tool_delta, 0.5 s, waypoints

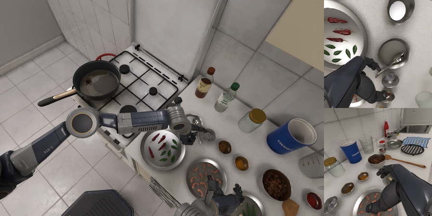R 274 673 77, 24 71 66, 94 0 -35, 84, tips 15 -3 125, 24 96 125, 6 96 125, -10 40 66, -22 39 59. L 229 749 296, 90 44 4, 44 -90 3, 63, tips 15 -11 124, 24 -82 125, 6 -97 126, -10 -40 66, -22 -39 59. Camera 815, 7 87 49, 100 -8 0

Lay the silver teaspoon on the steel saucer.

R500500500500500500501t500500500i500500500m500500500r500500500l500500500 L540513423500495503499t500502500i500497500m500510500r500500500l501500499
